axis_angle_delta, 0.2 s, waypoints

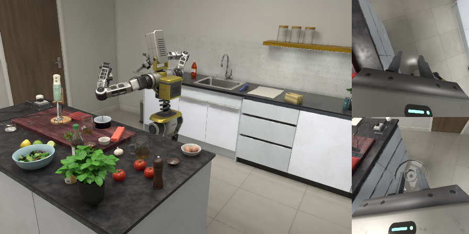R 421 -122 300, 65 44 -62, 56 -83 0, 31. L 453 247 215, 45 -22 -87, -43 -90 1, 42. Base. Camera -1449 1693 831, 57 -74 -36, -78 -62 3

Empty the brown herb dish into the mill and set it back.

right position: 0.1 0.0 0.0; rotation: 0.37 0.92 0.14 0.1; gripper: 2.1
left position: 0.1 0.0 0.0; rotation: 0.04 0.99 -0.16 0.1
base: 5.5 0.0 0.1
